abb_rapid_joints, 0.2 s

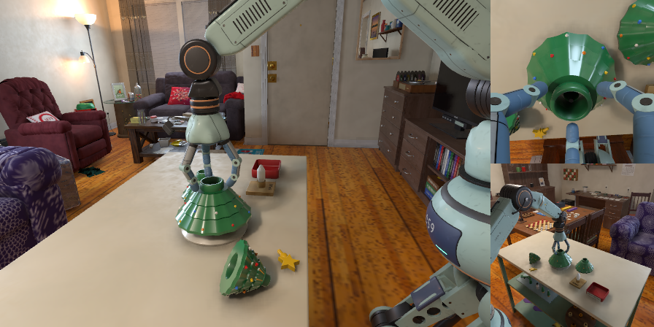R joints -5 36 80 -1 56 132, 560 50 923, -1 -1 -100, -59 -81 1, 69, tips 0 -43 147, 37 22 146, -37 22 147. Torso joints 256. Base. Camera 385 638 1176, 15 -93 -34, -99 -15 -3
MoveAbsJ [-5.1,35.7,80.5,-1.3,55.6,132.1], vmax, fine, tool0;
g_MoveTo 69.3;
Set_thumb [0.0,-42.9,146.5];
Set_index [36.7,21.5,146.5];
Set_middle [-36.8,21.5,146.6];
Set_torso [256.5];
Set_base [0.0,0.0,0.0];

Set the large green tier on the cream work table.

MoveAbsJ [-5.1,35.7,80.7,-1.2,55.1,132.1], vmax, fine, tool0;
g_MoveTo 69.8;
Set_index [37.7,22.1,146.3];
Set_middle [-37.2,21.7,146.5];
